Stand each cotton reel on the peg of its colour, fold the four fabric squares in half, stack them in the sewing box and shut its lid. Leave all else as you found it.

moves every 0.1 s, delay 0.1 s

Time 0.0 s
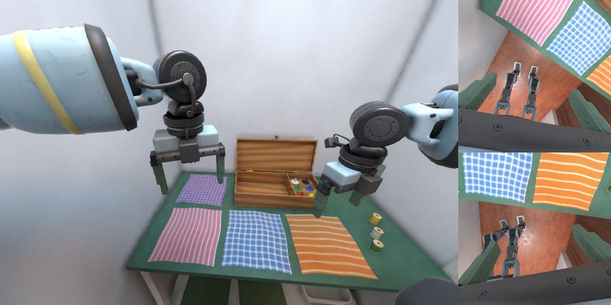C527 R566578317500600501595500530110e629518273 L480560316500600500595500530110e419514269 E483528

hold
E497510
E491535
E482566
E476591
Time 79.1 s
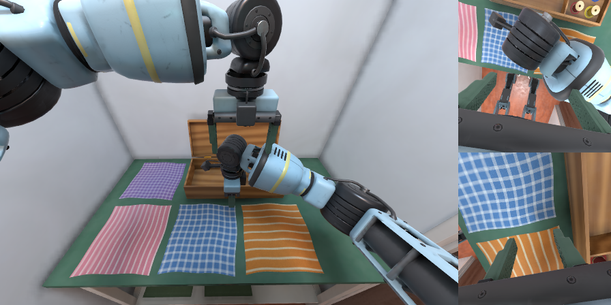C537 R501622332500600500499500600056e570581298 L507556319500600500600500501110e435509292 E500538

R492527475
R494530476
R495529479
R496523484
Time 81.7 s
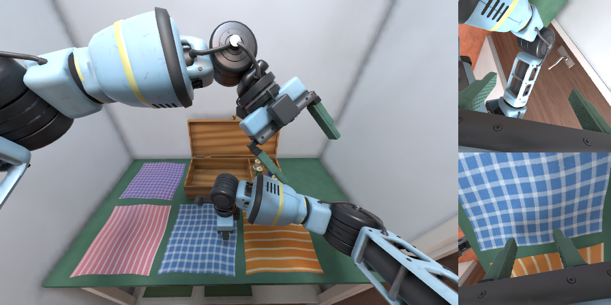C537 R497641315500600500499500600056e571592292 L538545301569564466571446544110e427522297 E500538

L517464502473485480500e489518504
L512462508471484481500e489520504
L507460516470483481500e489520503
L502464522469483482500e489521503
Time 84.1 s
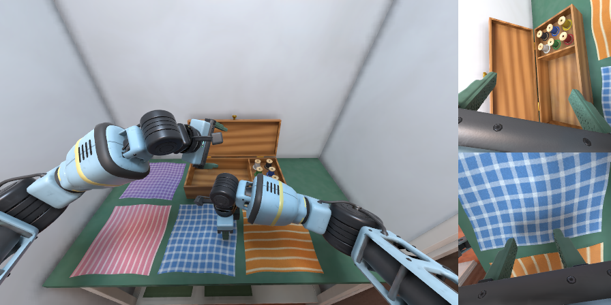C537 R497641315500600500499500600056e571592292 L488582347545569558475571435110e397573289 E500538

L467545471476492510500e493514491
L465546472477490510500e492516489
L464547473478489510500e493519488
L465546475480488510500e494519487
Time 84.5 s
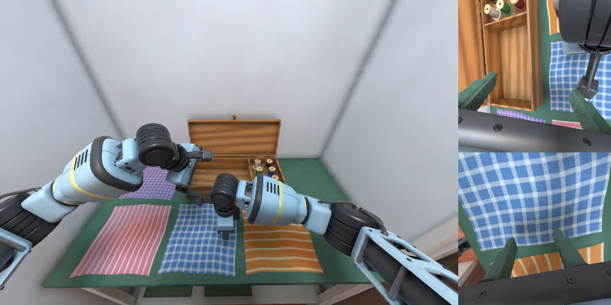C537 R497641315500600500499500600056e571592292 L475600335529588536477543413110e394578285 E500538

L469543478483489509500e494517487
L473537480486490509500e495515488
L476532482489491508500e496513489
L480526485491492507500e496511490
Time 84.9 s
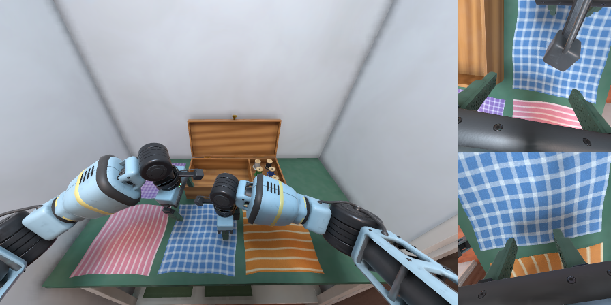C537 R497641315500600500499500600056e571592292 L461619325512598514489516402110e392586279 E500538

L483522487492493506500e497509492
L486517489494494504500e498508493
L489513491495496504500
L493508494497498503500
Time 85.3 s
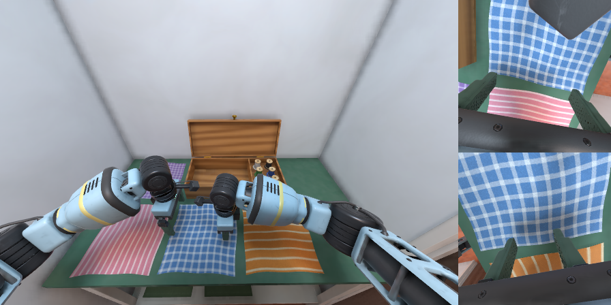C537 R497641315500600500499500600056e571592292 L453629319503600503499503400110e390591275 E500538

L497504496
hold
L500500500
hold
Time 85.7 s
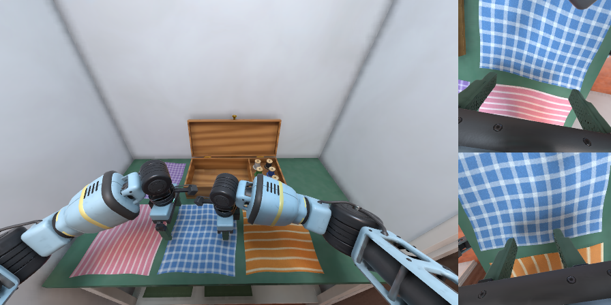C537 R497641315500600500499500600056e571592292 L451631317500600500501500400110e390591274 E500538

hold
R501503501500500500495 L501505500499499500460
R502506501 L502511500499499500460
R503509502 L502516500500500500460
R502510502 L502519501500500500460
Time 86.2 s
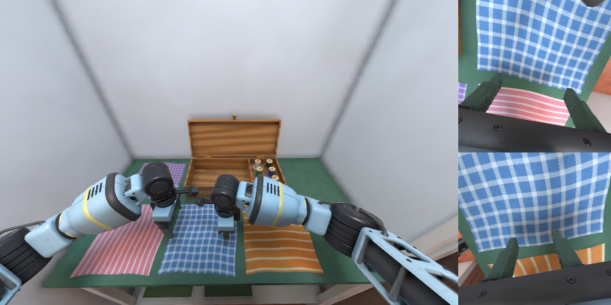C537 R498643316500600500499500600051e571593292 L452634317500600500502500400086e390592274 E500538

R501510501500500499500 L501520500500500500471
R501510501 L501519500
R501511501 L501520500
R501512500 L501520500
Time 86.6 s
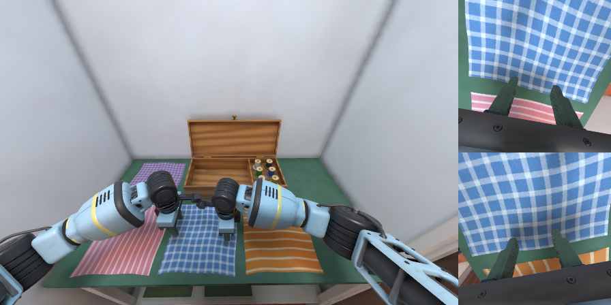C537 R498648316501600500499500600051e571595291 L453644317500600499501499400050e391596272 E500538

R500511500 L500520500
R500510500 L500519500
R500508500 L500515500
R500506500 L500510500
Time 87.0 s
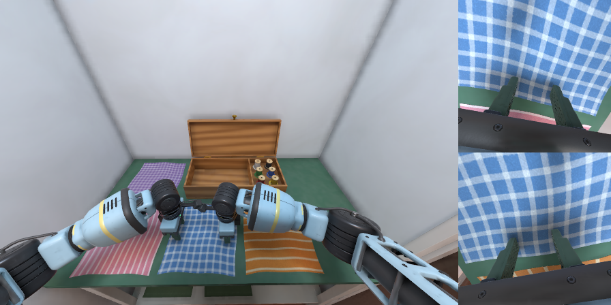C537 R498653316501600500499500600051e571596290 L453652317500600500501500400050e392599270 E500538

hold
L500501500
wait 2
R500501500 L500501500
R500503500 L500503500
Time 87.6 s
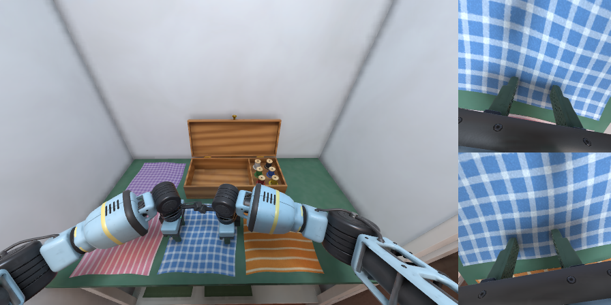C537 R498653316501600500499500600051e570597290 L453653317500600500501500400050e392599270 E500538

R500504500 L500503500
R500505500 L500503500
R500505500500500500497
hold
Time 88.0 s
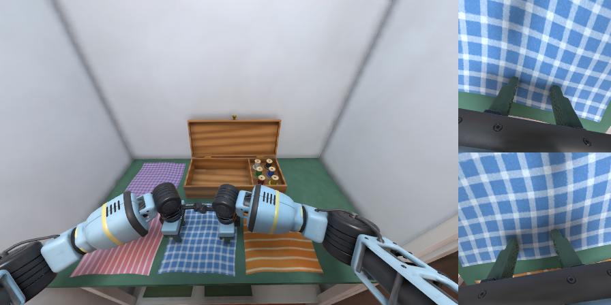C537 R498654317500600501499499600050e570597290 L453654317500600500501500400050e392600270 E500538

hold
hold
hold
R500504500500500500494 L500502501499500500494
R500503500
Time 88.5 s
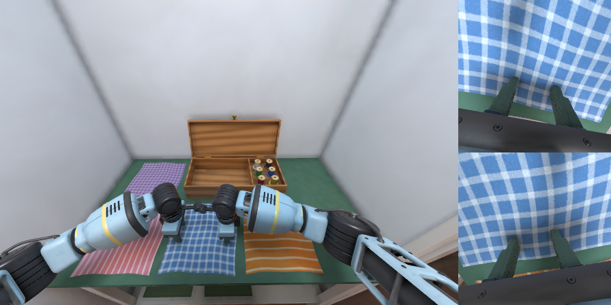C537 R498654317500600501499499600043e570597290 L453654317500600500501500400049e393600270 E500538

R500503500500500500494
L500502499499500500494
R501503500500500500494
L500502499499500500494
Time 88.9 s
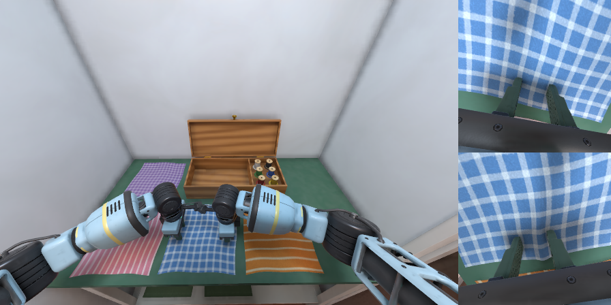C537 R498654316500600501499499600032e571597290 L453654318500600500502500400038e393599270 E500538

R501503500500500500494
L500502498499500500494
R501503500500500499497
L500502499499500500497
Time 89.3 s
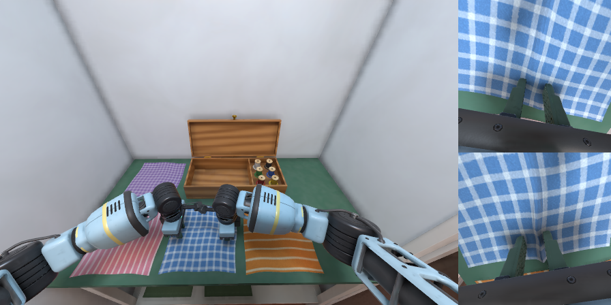C537 R498654316500600501498499600025e571597290 L453654318500600500502500400027e393600270 E500538

R501503500500500500493 L500502499499500500493
hold
R501503501499500500493 L499502499500500500493
hold
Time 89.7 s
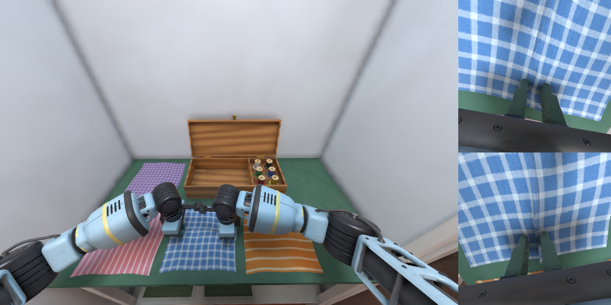C537 R498654317500600500498500600012e571597290 L453654317500600500502500400013e393600270 E500538

R501503500500501499496 L499502500499500500495
hold
R501503500500500499497 L499502501500500500497
hold
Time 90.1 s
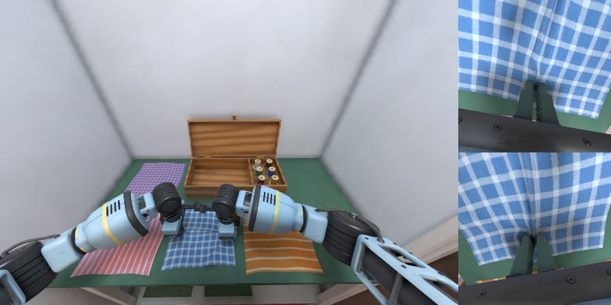C537 R498654317500600500499500600002e570597290 L453654317500600500501500400002e393600270 E500538

R501503500500500500497 L499502500500500500497
hold
hold
hold
R501497501 L499496501
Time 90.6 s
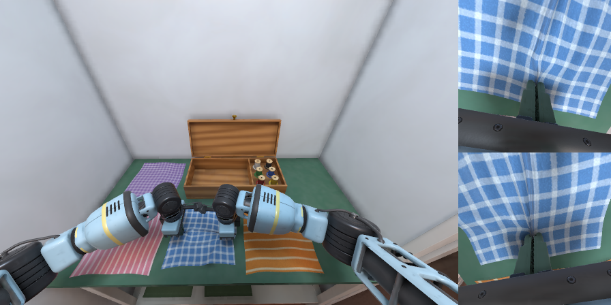C537 R498654317500600500499500600002e571597290 L453654317500600500501500400002e392600270 E500538

R501491503 L498489501
R502483505 L498482503
R501479506500500499500 L499479504500500501500
R501478508502500499500 L499477506502500501500
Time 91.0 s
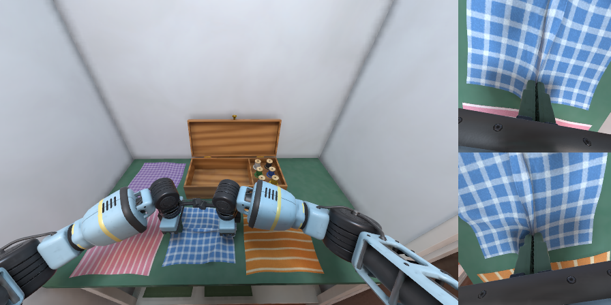C537 R498647318500600501499499600002e571594291 L453647318500600500501500400002e392597272 E500538

R501479509504500499500e501486507 L499478509504500501500
R501480511504500499500 L499479511505500500500
R501480512504500500500 L499479512505500500500
R501481513505501500500 L499481513505500501500
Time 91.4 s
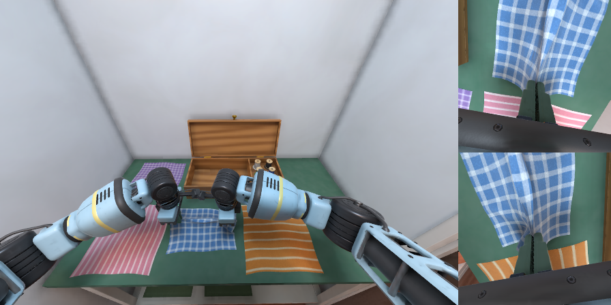C537 R498639322500600506499494600002e571590294 L452639322500600506501506400002e391595274 E500538

R501481515506501500500 L499480515505500501500
R501482517506500499500 L499481517506500500500
R501482518506500499500 L499482518507500500500
R501483519507500500500 L499483519507500501500
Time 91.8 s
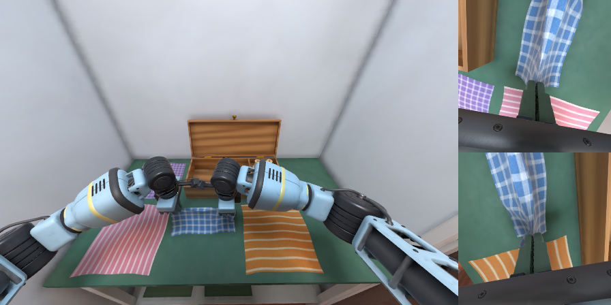C537 R498631329500599514499486599002e571585296 L452630329500599514501514401002e392591276 E500538

R501485520508500500500 L499485520508500501500
R501487522508500499500 L499486522508500500500
R501488521508500499500 L499487522508499500500
R501491517506500500500 L499490518506499501500
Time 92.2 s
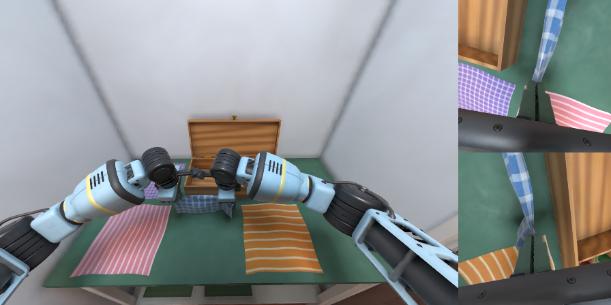C537 R498624338500597525499475597002e570581298 L452624338500597525501525403002e392588279 E500538

R501495512504500500500 L499494512504500501500
R501498506 L499498506
L499500502501500500500
hold
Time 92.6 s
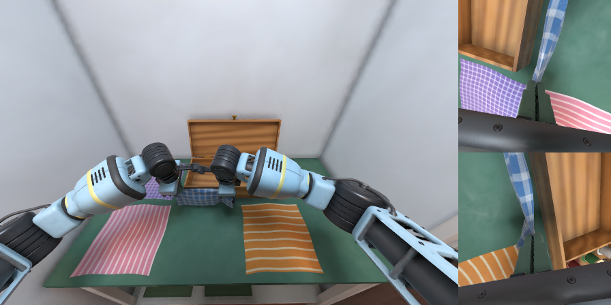C537 R498622342500595530499470595002e570579299 L452621342500595530501530405002e393587280 E500538

hold
hold
hold
hold
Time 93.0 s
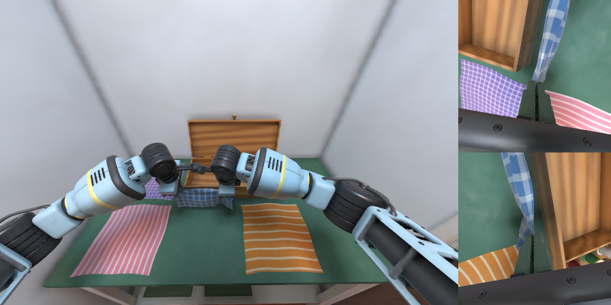C537 R498622342500595530499470595002e570579299 L452621342500595530501530405002e393587280 E500538

hold
hold
hold
hold
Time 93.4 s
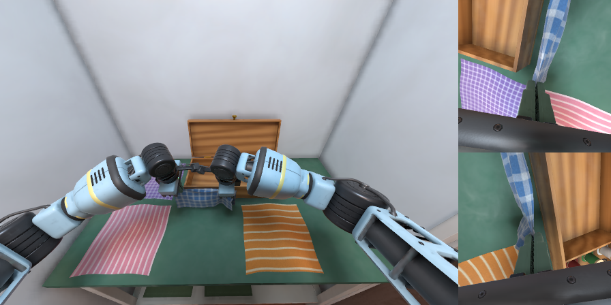C537 R498622342500595530499470595002e570579299 L452621342500595530501530405002e393587280 E500538

hold
hold
hold
hold
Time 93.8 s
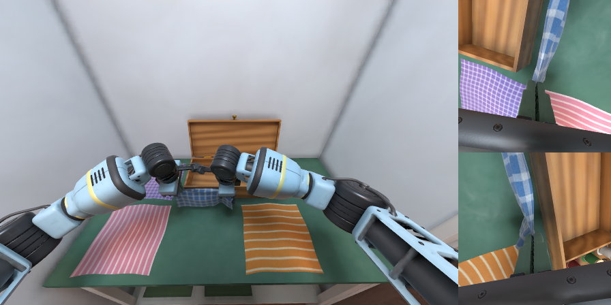C537 R498622342500595530499470595002e570579299 L452621342500595530501530405002e393587280 E500538

hold
hold
R501503497501501500500 L499503496501500501500
R502507493503501500500 L499507492502500501500
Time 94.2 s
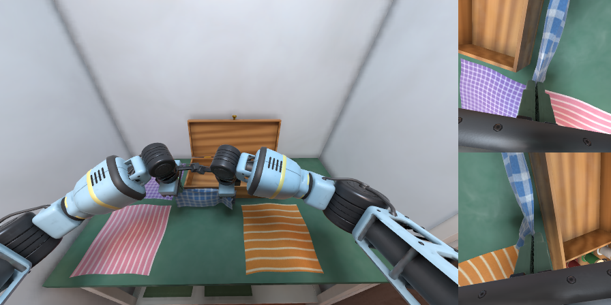C537 R498622341500595531499469595002e570580298 L452622342500595531501531405002e393587280 E500538

R502510489504500500500 L498510488503500500500
R502512486503500500500 L498512486504500500500
R501513485504500500500 L498513485504499500500
R502512485504500499500 L498512484504499501500
